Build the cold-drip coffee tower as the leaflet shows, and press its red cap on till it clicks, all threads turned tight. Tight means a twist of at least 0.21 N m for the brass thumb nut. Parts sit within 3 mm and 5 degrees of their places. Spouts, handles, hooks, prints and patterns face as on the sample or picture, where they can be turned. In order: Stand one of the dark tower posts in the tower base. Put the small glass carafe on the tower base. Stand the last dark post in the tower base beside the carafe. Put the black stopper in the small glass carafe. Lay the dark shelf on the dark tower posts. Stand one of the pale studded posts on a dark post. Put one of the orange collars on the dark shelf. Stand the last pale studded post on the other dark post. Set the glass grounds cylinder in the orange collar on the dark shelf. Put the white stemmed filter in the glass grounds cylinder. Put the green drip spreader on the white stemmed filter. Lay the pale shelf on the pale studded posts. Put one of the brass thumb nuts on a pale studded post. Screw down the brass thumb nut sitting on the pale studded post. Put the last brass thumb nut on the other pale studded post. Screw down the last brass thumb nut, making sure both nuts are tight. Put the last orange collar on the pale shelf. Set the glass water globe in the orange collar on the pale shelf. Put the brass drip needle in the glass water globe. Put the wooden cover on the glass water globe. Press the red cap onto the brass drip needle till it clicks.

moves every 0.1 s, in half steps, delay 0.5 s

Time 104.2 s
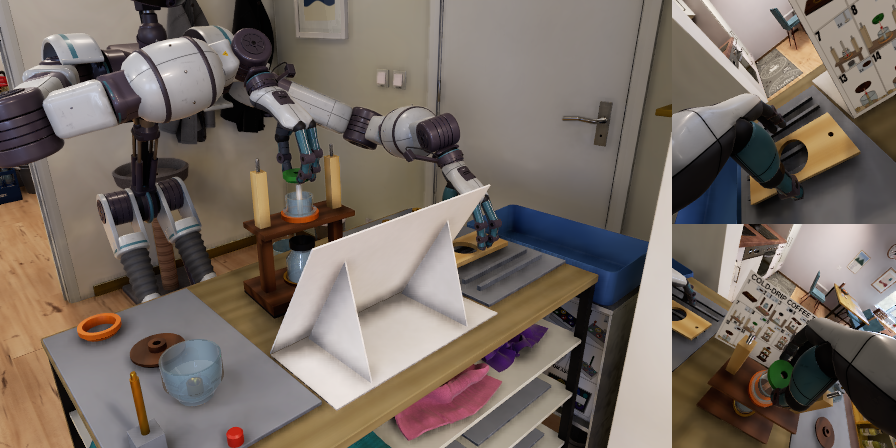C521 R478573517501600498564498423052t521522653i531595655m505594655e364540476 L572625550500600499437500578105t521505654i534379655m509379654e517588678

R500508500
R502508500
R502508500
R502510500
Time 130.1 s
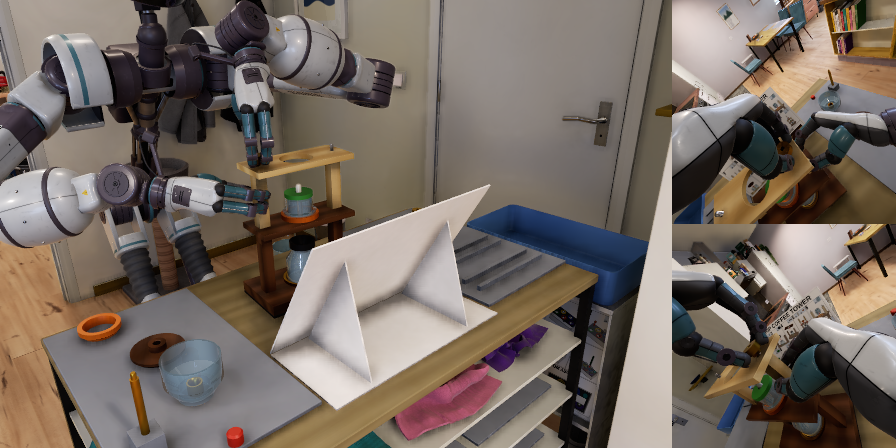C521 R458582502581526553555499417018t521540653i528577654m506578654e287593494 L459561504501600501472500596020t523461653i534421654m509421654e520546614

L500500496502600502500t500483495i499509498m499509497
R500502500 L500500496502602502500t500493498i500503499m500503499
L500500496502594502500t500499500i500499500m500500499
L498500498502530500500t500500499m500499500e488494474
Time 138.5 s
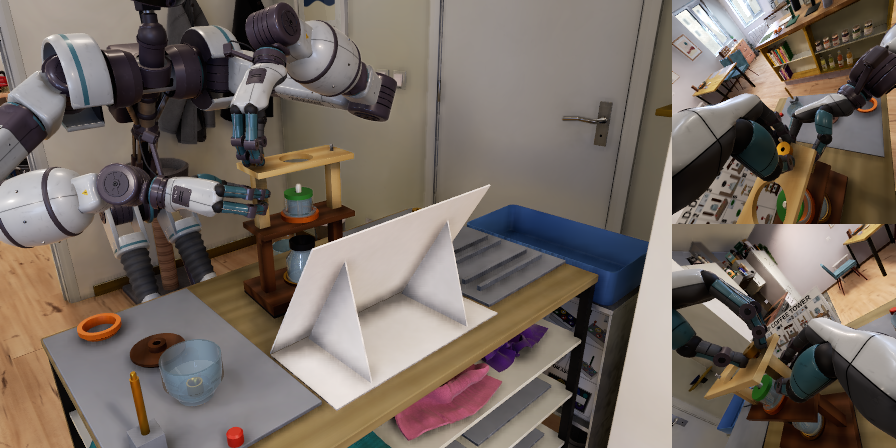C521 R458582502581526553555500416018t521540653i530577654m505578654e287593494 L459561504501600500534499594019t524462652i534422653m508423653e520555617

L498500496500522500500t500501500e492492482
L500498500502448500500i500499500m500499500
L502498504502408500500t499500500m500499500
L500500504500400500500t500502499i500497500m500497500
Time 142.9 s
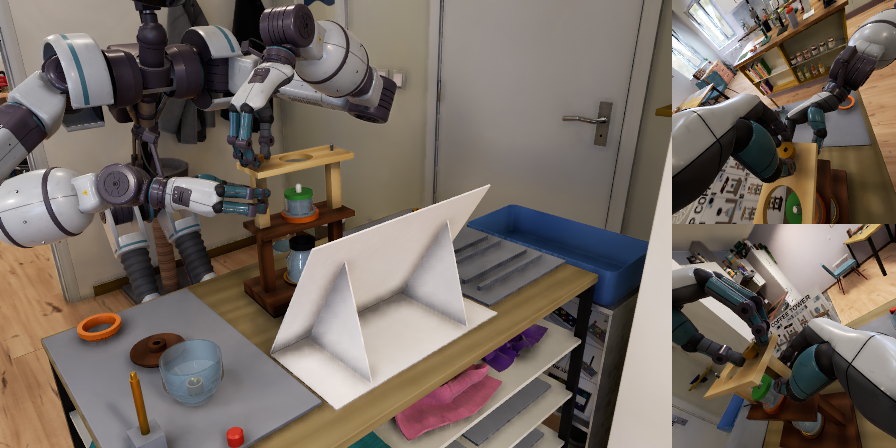C521 R458582502581526553555500417018t522539653i532576654m507578654e287593494 L459560503500600501523499597035t522470653i534414655m509415655e521553617

Rt504534487i497473488m500490496 L498502498500504496500t503477493i498509497m499509496
L502502500500568498500t504471490i498512496m499511495e524504552
L506502504500596500500i499512496
L506502502500600500500t503470489i498515495m500512495
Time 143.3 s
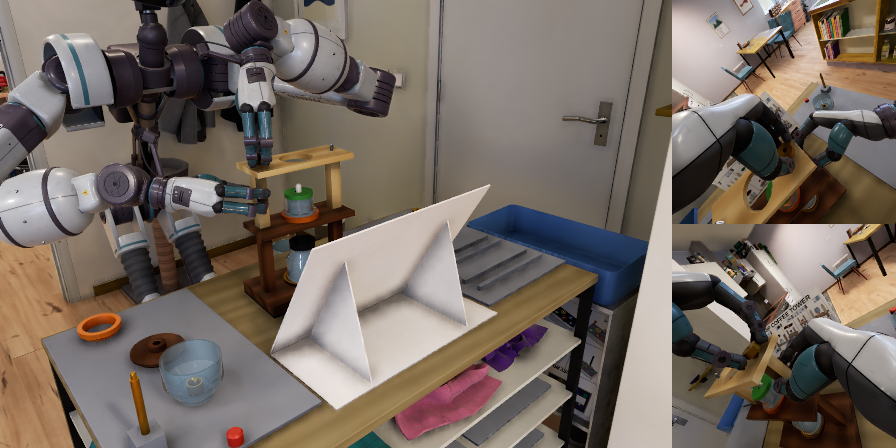C521 R458582502581526553555500417018t522539653i532576654m507578654e287593494 L459560504499600500463500593026t520466654i534419655m509420655e519550612

L502500498500598502500
L498500494500596502500t502472490m500511496
L500500496498596502500t502473490i498514496
L502500498500596502500t501474491i499513496m500510496
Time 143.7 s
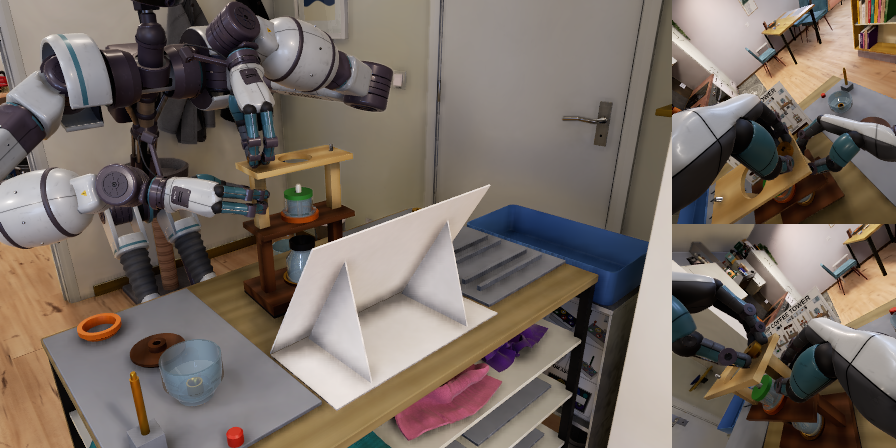C521 R458582502581525553555500417018t521539653i529577654m507578654e287593494 L458561503500600500457500590020t521462653i533421654m508423653e519547611

L502500498500598502500t501476492i499512496m500509496
L500500496500600502500t500484496i499509498m500506498
L498500496502602502500t500495499i499502500m500502500e466498428
L498500496502584500500t500500499i499499500m499500500
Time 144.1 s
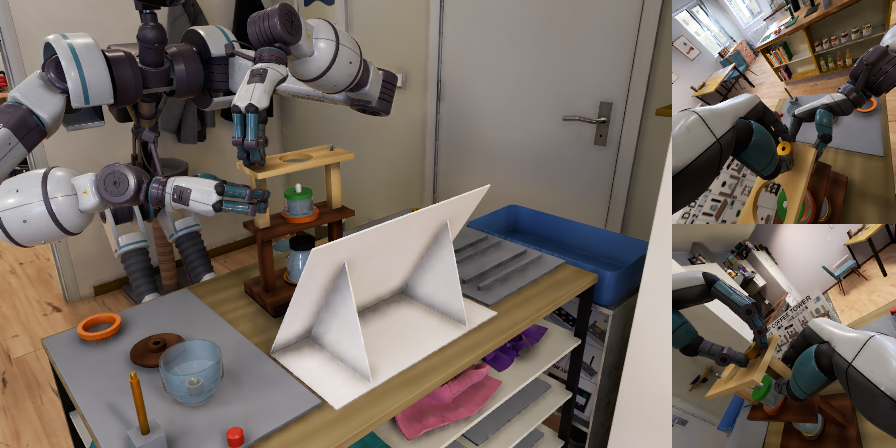C521 R458582502581526553555500416018t521539653i528577654m507578654e287593494 L459561503501600500534500594019t522462653i533421654m509423653e521553618

L498500498502514500500t500500499
L500500500502442500500t500500499i500499500m500499500
L502498506500406500500t501500500i500499500m500498500
L500498506498400500500t501502500i500497500m500496500e534484570
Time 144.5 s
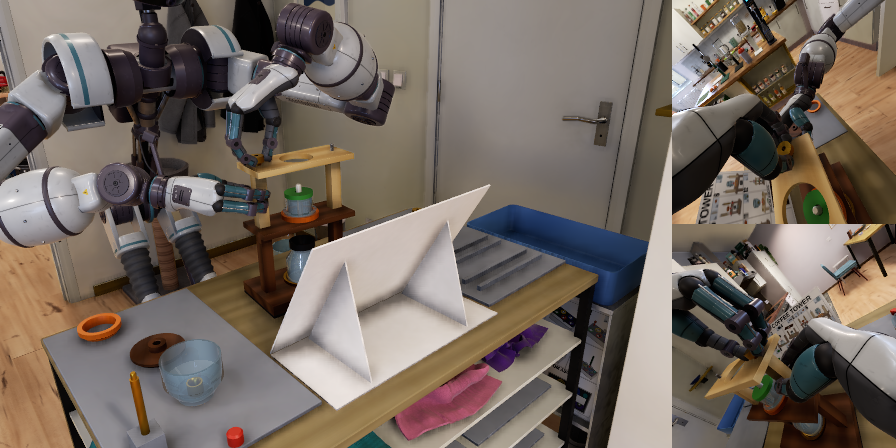C521 R458582502581526553555500416018t521539653i528577654m507577654e287593494 L459561503500600498587501550020t522462653i534420654m509422654e516555607

L498498502498402500500t500504500i500496499
L496500500498406500500i500497500m500497500e510504526
L496502500498406500500t500503500i500499500e500516504
L498502500498404500500t500500501i500499501m501500501
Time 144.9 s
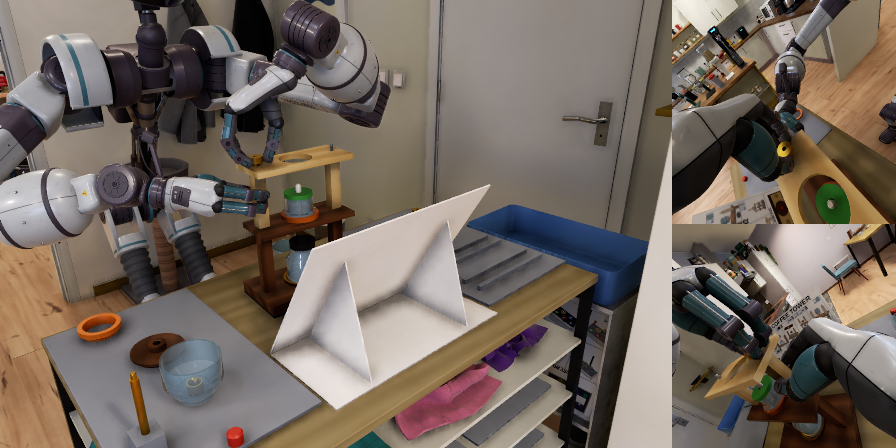C521 R458582502581525553555500417018t521539653i528577654m507577654e287593494 L459561503500600500585500553024t521464652i534418654m509422654e518555611

L498498498498402500500t500497501i500503501m501503501
L496500500500402498500i500504500m500504500
L496502500500402498500t500495500i500506500m500504500
L498500498500408498500t500498499i500502499m500501499e470468432
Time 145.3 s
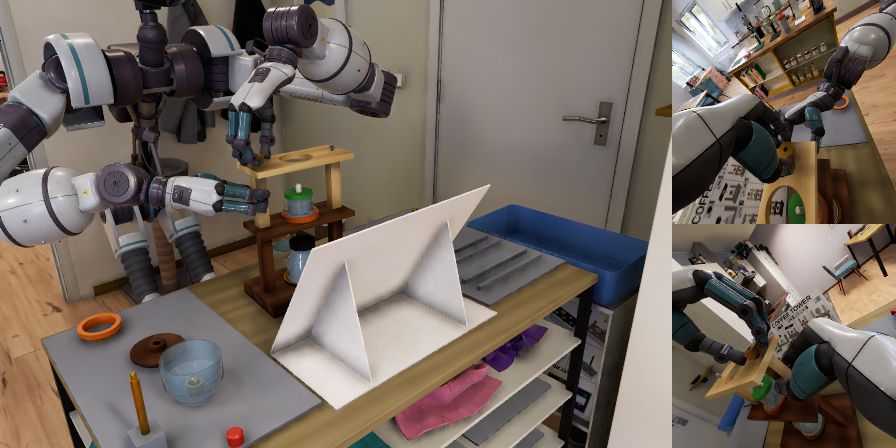C521 R458582502581526553555500417018t521539653i528576654m507577654e287593494 L459561504500600500531500595032t522468652i534414654m508417654e521554618

L498502498500472498500t501487497i499506499m500505498e494470482
L500502498500548496500t503476493i498510497m499510496
L504502502500590498500t504465487i498515495m499516493
L506502504500600500500t503467487e524524560
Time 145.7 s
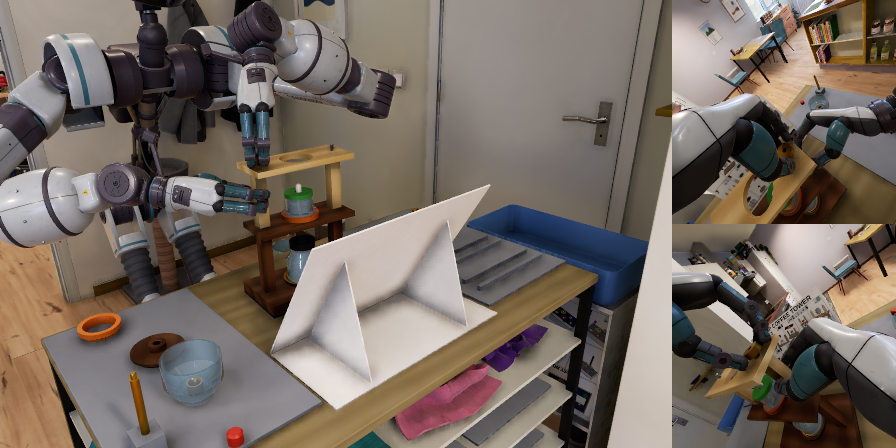C521 R458582502581526553555500417018t521539653i528576654m507577654e287593494 L459560504499600500462500592027t521467654i534417655m509420654e518550609

L504502500500600500500t502468488i498515495m499515494
L500500496500598502500t502471490i498514496m499514495
L500500496500596502500t501473491i498513496m499513495
L502502496500596502500t501476492i499511497m500511496
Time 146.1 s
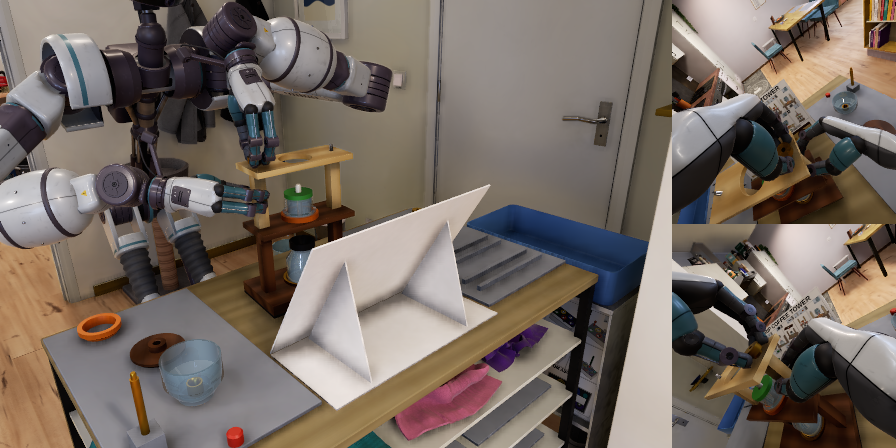C521 R458582502581525553555500417018t521539653i528577654m507578654e287593494 L458561503500600500459501591020t522463653i533421654m509423653e519548612

L502502496500598502500t500481494i499509498m500509497
L502502496502600502500t500484495i499507498m500507497
L500502496502600502500t500493498i499503499m500503498
L498502496502598500500t500501500i499500500m500501500e462494424
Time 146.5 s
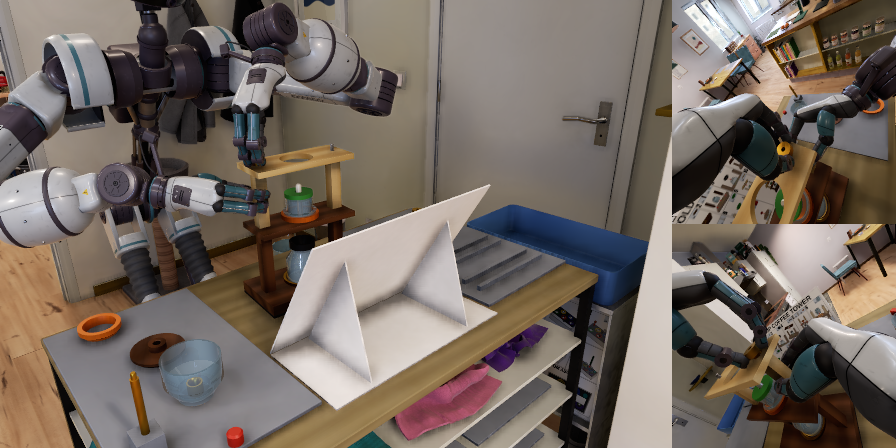C521 R458582502581526553555500416018t521539653i528577654m507577654e287593494 L459561504501600500519500598019t522462653i533422654m508423654e521552618

L498500498502544500500m499500500
L500498498502466500500i500499500m500499500
L502498504500416500500t499500500
L502498506498402500500t500501500i500498500m500498500
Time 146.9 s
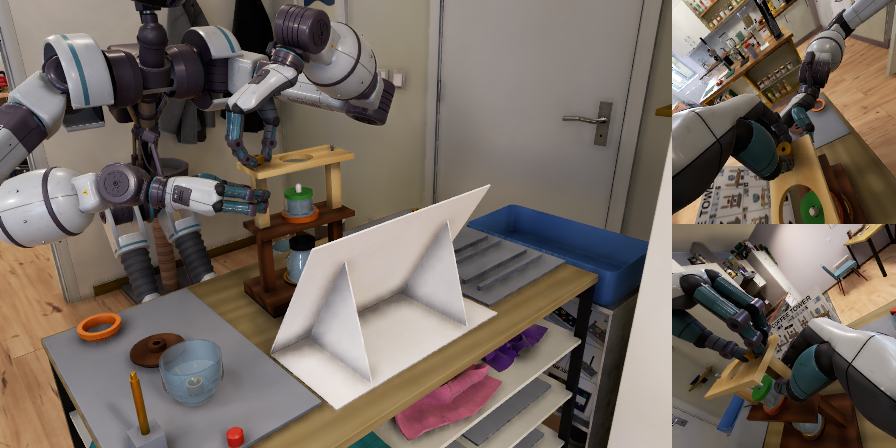C521 R458582502581526553555500416018t521539653i528577654m507577654e287593494 L459561503501600499583500556020t522463653i534421654m508423654e516556608

L498500504498402500500t500505500i500495500m500494500e530482562
Rt507535487m500491497 L496500500498404500500t500505500i500494500e516494538
L496500498498406500500i500497500e502510512
L498502498498406500500t500501500m501498500
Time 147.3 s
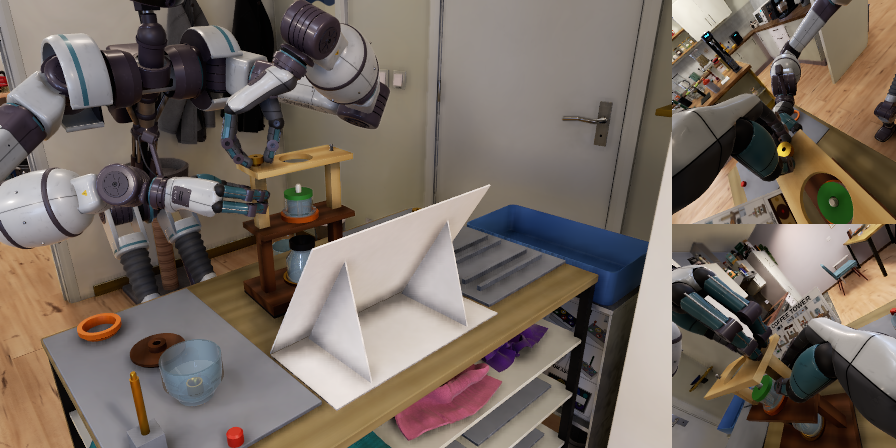C521 R458582502581525553555500417018t521539653i528577654m507577654e287593494 L459561502500600500592500540024t522465653i533420655m508422654e515555606

L498500500498404500500t500495500i500504500m501503500
L498500500500402498500i500505500
L496500500500400498500i500505500m500504500
L496500498500400498500t500501500i500505500m500504500
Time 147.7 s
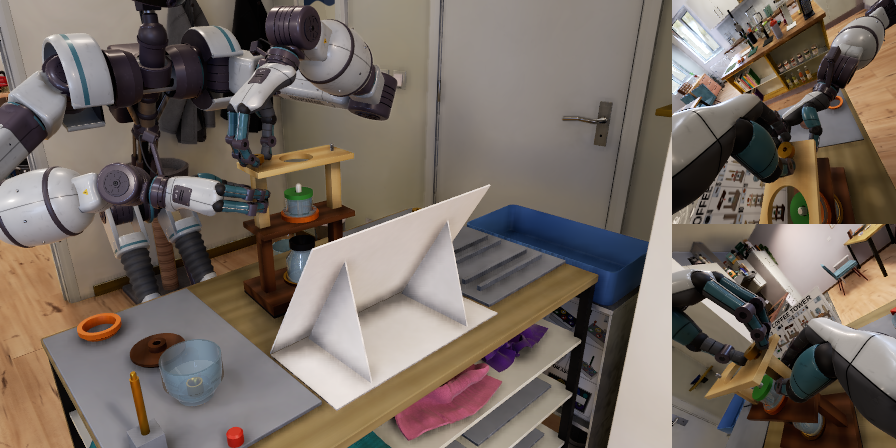C521 R458582502581526553555500417018t521539653i528576654m507577654e287593494 L459560504501600500544500590033t522469653i533414655m508417654e521553617

L496500498500422498500t500497500i500501500m500501500
L498500498500460496500t501486496i499505498m499504498
Lt503472491i498512496m499511495
Lt504464486i498516494m499516493
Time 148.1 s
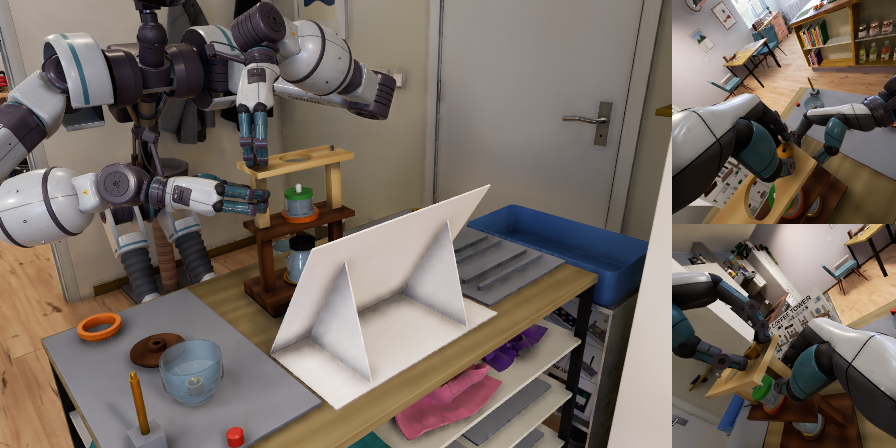C521 R458582502581526553555500417018t521539653i528576654m506577654e287593494 L459561504499600500477500597029t522467653i533417655m509418654e519552614

Lt504467488
Li498516495m499515494
hold
R500504502500498500500 L500500500502526500500t504469488i498515495e518482528
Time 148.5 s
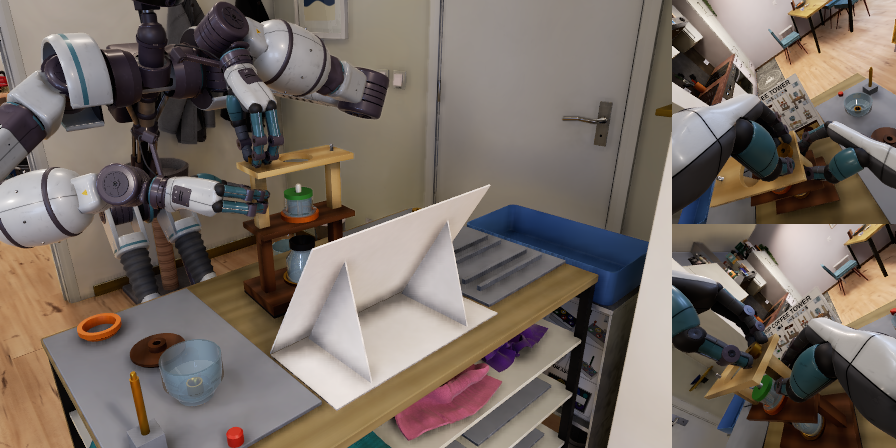C521 R458582502581526553555500417018t522539653i528577654m506577654e287593494 L458561503499600499430501572022t521464653i533422654m509421653e514549602

R500502500500494500500 L502502500502566500500t504472490i498513496m500512495
L504502502500592502500t503475491i498512496m500510496e536510576
L506502502498600502500t502477493i498511497m500509497
L504502502498586502500t501478493i499510497m500508497
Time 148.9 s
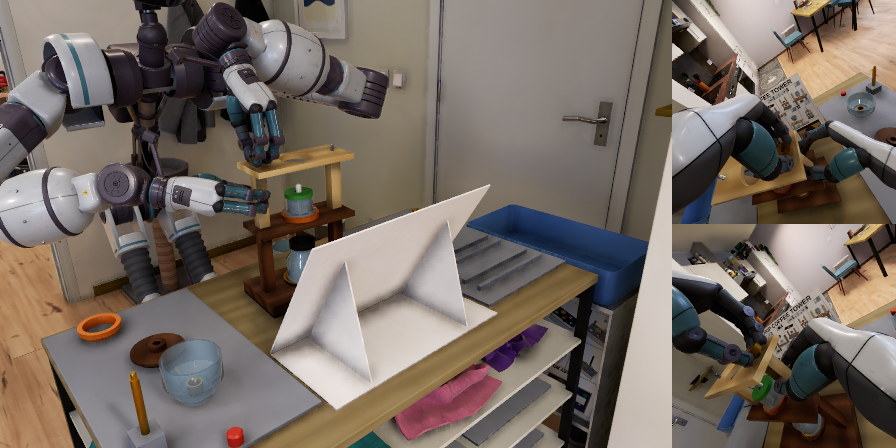C521 R458582502581526553555500417018t522539653i528577654m506577654e287593494 L458561503500600499430501572020t521462652i533422654m508422653e514549602

L502502500498558502500t501480494
Rt505535486m500492497 L500502498500538502500t501481494i499509497
L500502500500532502500t501482494m500507497
L502502500500532502500
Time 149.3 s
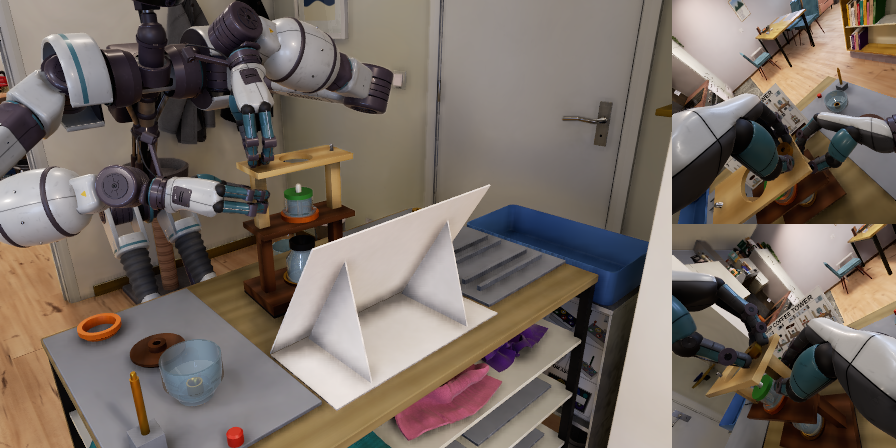C521 R458582502579526555557499418018t522539654i528577654m506577654e287590493 L459561504501600500471500596020t522462653i533422654m508423653e520549614

L502502500500532502500t501480494m500508497
L502502500502536502500t501477493i498511497m500510496
L502502500502558500500t501476492i498512496
L502502498500578500500t501475492i498513496m500511496
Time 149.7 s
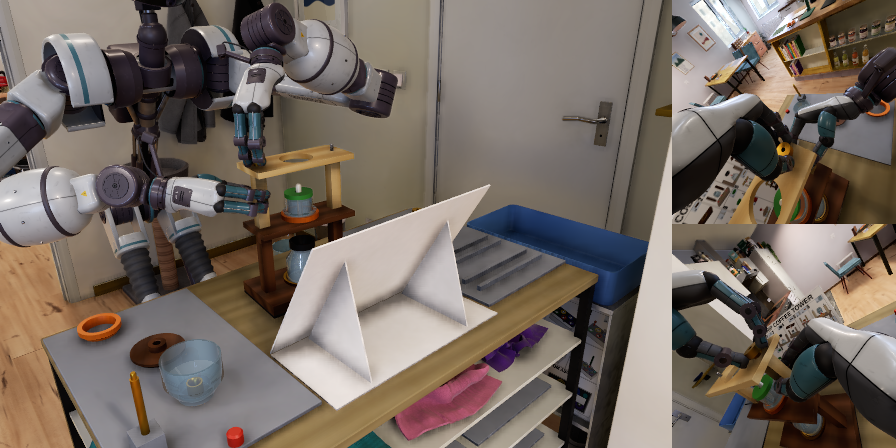C521 R458582502579526555557499418018t521539653i528577654m506577654e287591493 L459561504501600499512501599020t522463653i534422654m508422654e521553618

L502502498500570502500e488506474
L502502498502550502500
L500500500502536500500
L500502500500534500500t501477493i498512496m500510496
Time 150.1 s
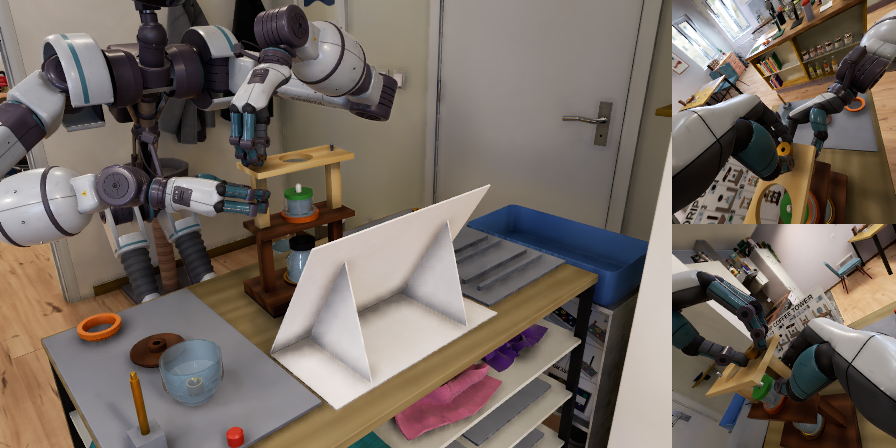C521 R458582502579526555557499418018t521539653i528577654m506577654e287590493 L459561504500600499532501595020t522463652i534422654m508422653e521554618

L500502498500534500500t500480494i498511497m500509497
L502502498502534500500t500485496i498508498m500507498
L502502498502554498500t500494498i499503499m500503499
L502502498502576498500t500500499i500500499m499500500
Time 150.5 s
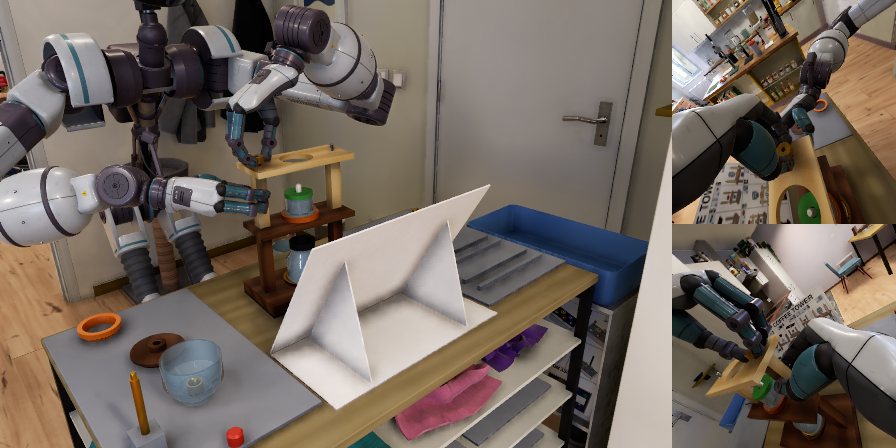C521 R458582502579526555557499418018t521539653i528577654m506577654e287590493 L459561504499600499574501568020t522462653i534422654m509422654e518556613

L500500496502532500500t500501500i501500500e488492474
L498500496502460498500i500499500m500499500
L502498504500434498500
L502496506498448500500t500501500i499498500m500497500
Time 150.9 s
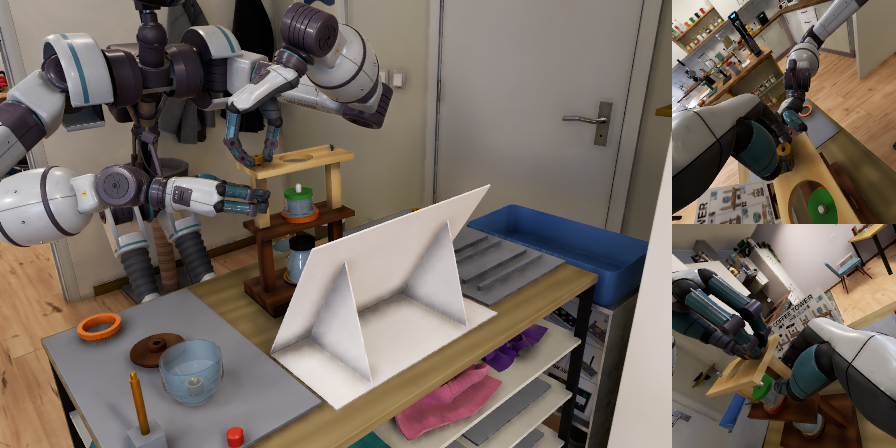C521 R458582502579526555557499418018t521539653i528577654m506577654e287590493 L459561504499600499589501547021t522463653i534422654m509422654e515557606

L500498500500462500500t500504500i500497500m500496500
L498500496500466500500i500497500
L498502498500466500500t500502500
L500502502500464500500t500501500m500498500
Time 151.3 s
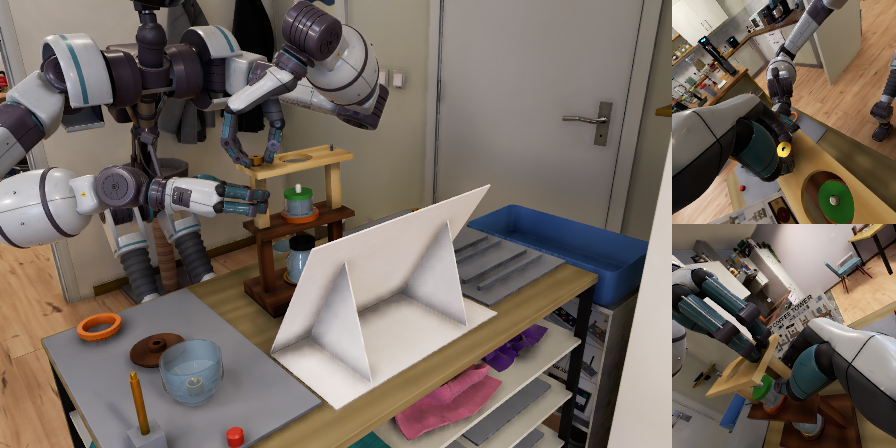C521 R458582502579525555557499418018t521539653i528576654m506577654e287591493 L459561503500600500593500536024t522465653i535420654m508421654e515556605

L502500504500446500500e516486532
L500500502498422500500e516486534
L498498500498408500500i500499500e504508514
L496500500498406500500
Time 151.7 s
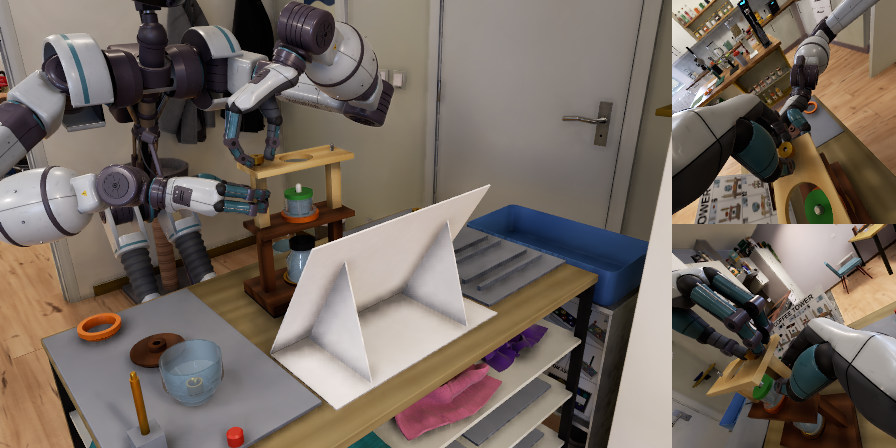C521 R458582502579526555557499418018t521539653i528576654m506577654e287590493 L459561503500600500575500566031t522468653i534416654m509417654e518556612

L498502500500404498500t500497500i500503500m500503500
L498500500500400498500t500496500i500504500m500504500
L498500498500398498500i500504500m500504500
L498500498500400496500t500497500i500504500m500504500
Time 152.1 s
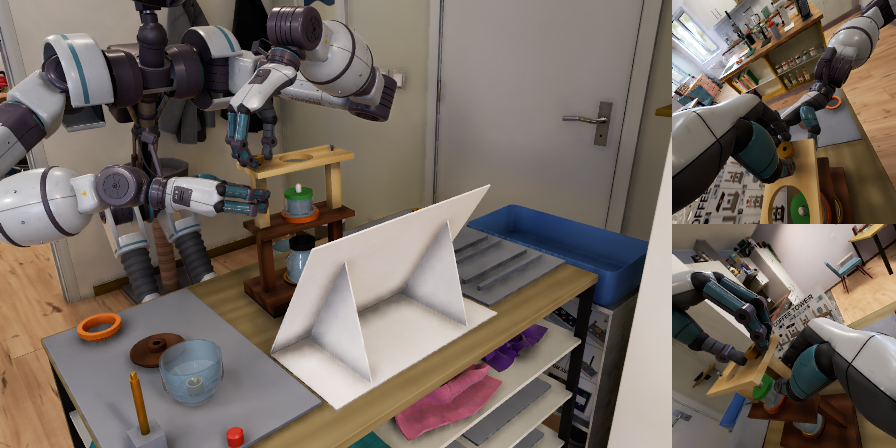C521 R458582502579526555557499418018t521539653i528576654m506577654e287590493 L460561503500600500546500589033t521469653i534416654m509415654e521554617

L498498498500450496500i499501500m500501500e486470464
L498502498500528496500t502485496i499506498m500505497
L504502502500582498500t503473491i498511496m500511495e528506562
L508504504500600500500t503466487i498515495m499514494
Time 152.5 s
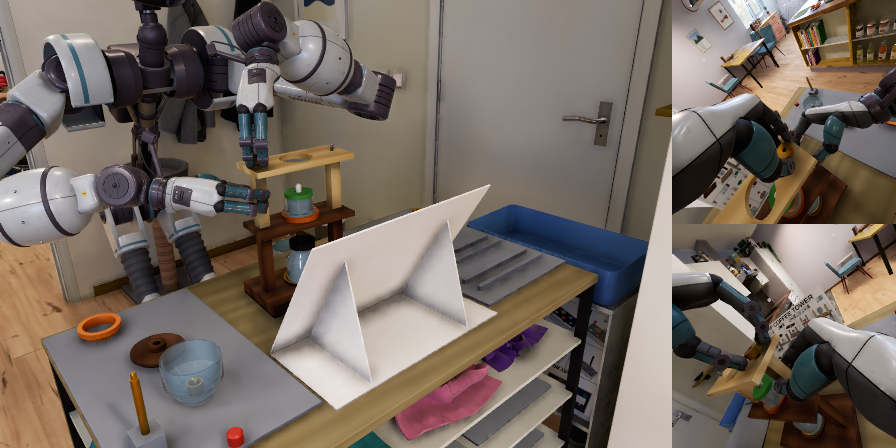C521 R458582502579526555557499418018t521539653i528576654m506577654e287590493 L459561504498600500469500595027t521466653i534418654m509418654e518551611

L506500502500602502500t502468488
L502500496500600502500t502468488i498516495m499515494
L502500496500584502500
L502500498500558502500t501469488i498515495
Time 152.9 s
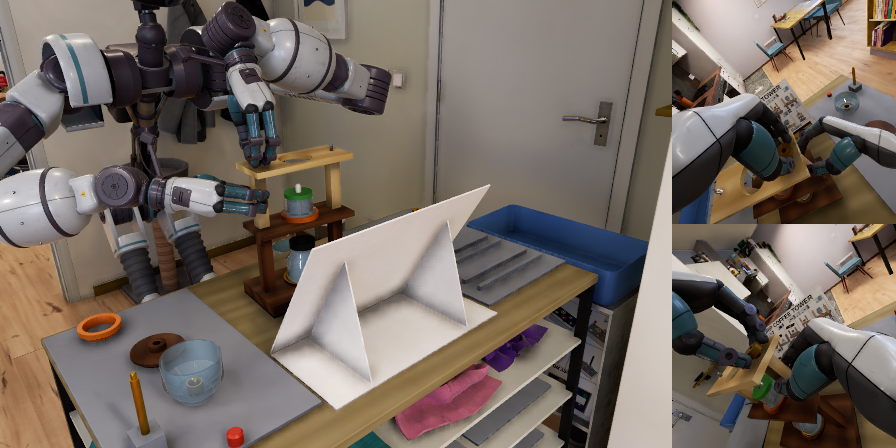C521 R458582502579525555557499418018t521539653i528577654m506577654e287590493 L458561503500600500456500590021t522463653i533422654m509422653e519549611

L502500498500540502500t501471489i498513495m500513495
L502500498500534502500t500474491i498512496m500511496
L502500498500534500500t500476492i498511497
L500500498500534500500t500477492i498510497m500510496
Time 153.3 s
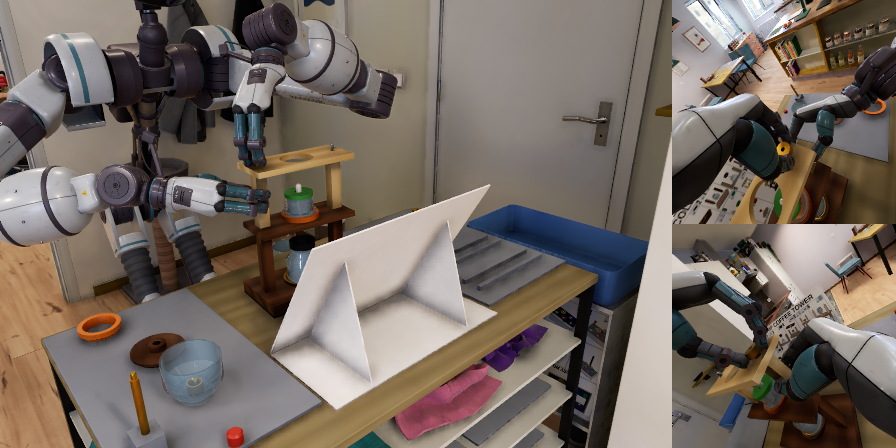C521 R458582502579526555557499418018t521539653i528577654m506577654e287590493 L459561504501600500525500597019t523462652i534422654m508422653e521554618

L500500498500538500500t499479493i498510497
L502502498502562500500t499480493i498509497m500509496
L502502498502588500500t499486496i499506498m500506498e474498442
L500500496502602500500t500496499i500502499m500502499
